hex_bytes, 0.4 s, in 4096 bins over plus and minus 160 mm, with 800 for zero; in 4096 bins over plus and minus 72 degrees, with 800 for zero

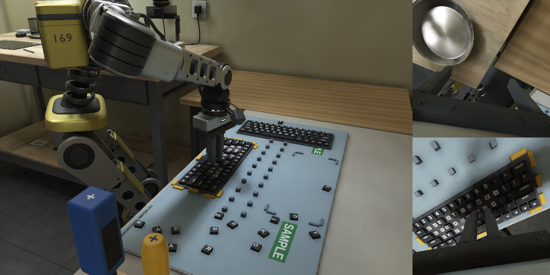R 20 411 755, 0 100 -1, -66 -1 -75, 16. L -174 216 1403, 0 100 0, 98 0 -19, 110. Base. Camera 452, 0 43 90, 100 0 0

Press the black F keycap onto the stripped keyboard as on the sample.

7565428517FE7F966ADD1800800800800800800000800800800
